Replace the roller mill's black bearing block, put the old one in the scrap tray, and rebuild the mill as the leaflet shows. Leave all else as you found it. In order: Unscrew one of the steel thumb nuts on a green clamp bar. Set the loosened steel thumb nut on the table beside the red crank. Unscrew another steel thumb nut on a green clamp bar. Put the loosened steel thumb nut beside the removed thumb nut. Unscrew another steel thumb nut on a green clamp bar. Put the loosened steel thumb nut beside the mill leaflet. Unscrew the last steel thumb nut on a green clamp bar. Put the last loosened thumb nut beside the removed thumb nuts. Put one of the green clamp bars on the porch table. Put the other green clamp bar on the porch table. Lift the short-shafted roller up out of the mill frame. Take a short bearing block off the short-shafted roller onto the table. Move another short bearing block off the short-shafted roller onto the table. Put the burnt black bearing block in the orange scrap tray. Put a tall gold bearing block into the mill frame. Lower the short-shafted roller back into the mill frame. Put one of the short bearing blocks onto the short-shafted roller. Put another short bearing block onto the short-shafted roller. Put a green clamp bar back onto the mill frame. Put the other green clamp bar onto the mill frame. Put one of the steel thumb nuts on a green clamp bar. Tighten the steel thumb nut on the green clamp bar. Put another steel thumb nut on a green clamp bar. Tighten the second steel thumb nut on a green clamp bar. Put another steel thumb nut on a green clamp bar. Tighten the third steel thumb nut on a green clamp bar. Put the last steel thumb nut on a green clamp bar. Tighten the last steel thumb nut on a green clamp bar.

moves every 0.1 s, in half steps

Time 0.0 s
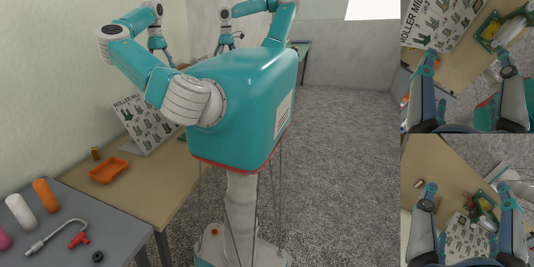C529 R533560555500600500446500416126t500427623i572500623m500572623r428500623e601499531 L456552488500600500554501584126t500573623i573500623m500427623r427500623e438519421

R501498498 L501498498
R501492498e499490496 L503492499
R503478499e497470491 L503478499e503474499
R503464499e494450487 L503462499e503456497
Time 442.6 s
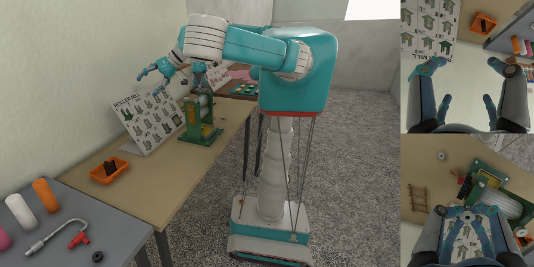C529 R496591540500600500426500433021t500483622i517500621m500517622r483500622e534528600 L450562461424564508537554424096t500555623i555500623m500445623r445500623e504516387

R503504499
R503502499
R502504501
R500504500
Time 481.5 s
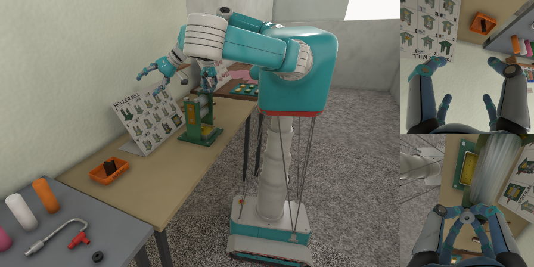C529 R508595532500600500456500590020t500483622i516500622m500517622r482500622e534512593 L450562461423564508537554424096t500555623i555500623m500445623r445500623e504516387

R503500499500608500500i483498492r517498491
R503500499500608500500i483498491r517498491e502482488
R503500499499610502500i483498491r517498491
R503500499499610502500i483498491r517498491
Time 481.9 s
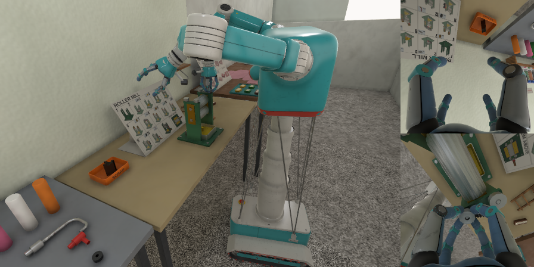C529 R508595532500600500534500594020t500483622i517500623m500517622r483500622e535508591 L450562461424564508537554424096t500555623i555500623m500445623r445500623e504516387

R503500499500608500500i483498491r517498492
R503500499500608500500i483498491r517499492e503478484
R503500499500608500500i483498491r517498492
R503500499499608502500i483498491r517498491
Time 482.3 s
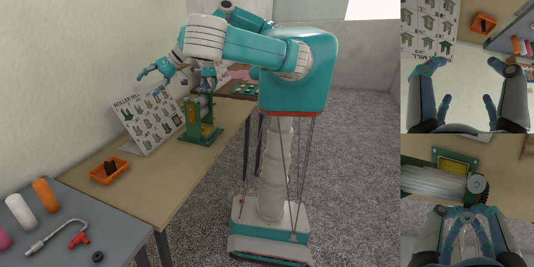C529 R508595532500600500587500550020t500483622i517500623m500517622r483500622e535504588 L450562461424564508537554424096t500555623i555500623m500445623r445500623e504516387

R503500499499608502500i483498491r517498492
R503500499500608500500i483498491r517498492e504478482
R503500499500608500500i483498491r517498492
R503500499499608502500i483498491r517498491
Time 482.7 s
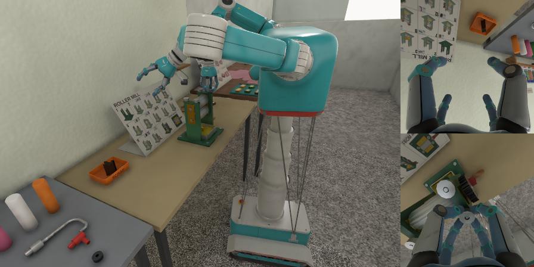C529 R508595532500600500593500464020t500483622i517500623m500517622r483500622e536500584 L450562461424564508537554424096t500555623i555500623m500445623r445500623e504516387

R503502499499610502500i483498491r517498491
R503502499500610500500i483498491r517498491e505474470
R503500499500608500500i483498491r517498491
R503502499500608500500t500512494i484498492m500484492r516498492
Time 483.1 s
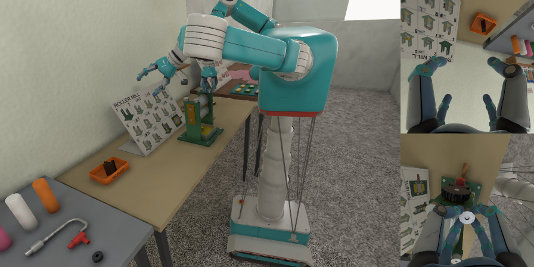C529 R508595532500600500538500408020t500483622i517500623m500517622r483500622e538494579 L450562461424564508537554424096t500555623i555500623m500445623r445500623e504516387

R502502501500580500500t500506498i492499497m500492497r508499497
R502502501500538500500t500499500i500500501m500500501r500500501
R502500501t500498500i502500500m500502500r499500500
R502500501t500497500i503500500m500503500r497500500
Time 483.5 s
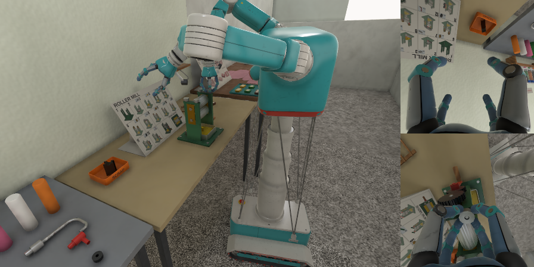C529 R508595532500600500502500400024t500481622i518500623m500518623r481500623e538492576 L450562461424564508537554424096t500555623i555500623m500445623r445500623e504516387

R502500501500470500500t500497499i503500499m500504499r497500499
R503498499500426500500t500494500i507500500m500507500r493500500
R503496499500398500500
R500498500500392500500t500496501i505500500
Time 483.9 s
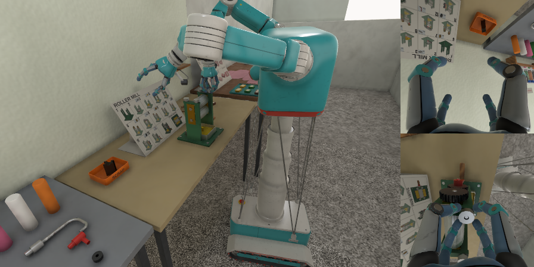C529 R508595532500600500545500411035t500476622i524500623m500524623r476500623e537495580 L450562461424564508537554424096t500555623i555500623m500445623r445500623e504516387

R500498500500390500500i503500500
R500498500500390500500m500501500
R503498499500390500500m500501500
R503498499500390500500e496518513
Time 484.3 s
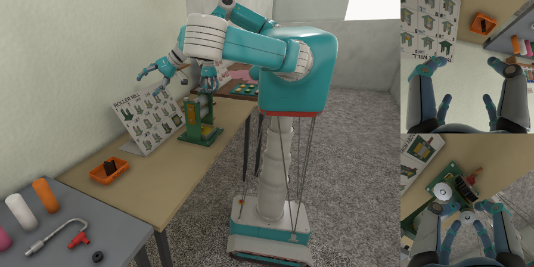C529 R508595532500600500596500471039t500474623i526500623m500526623r474500623e536501585 L450562461424564508537554424096t500555623i555500623m500445623r445500623e504516387

R502498501502390501500
R502498501502390501500
R503498499500392500500
R501498498501392498500
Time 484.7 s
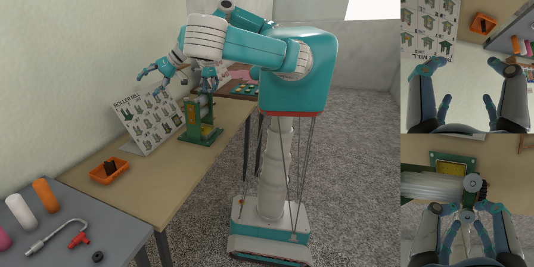C529 R508595532500600500591500541039t500474623i527500623m500526623r474500623e535505589 L450562461424564508537554424096t500555623i555500623m500445623r445500623e504516387

R500498500501390498500
R502498501500390500500e499516510
R502498501500392500500
R503498499500390500500
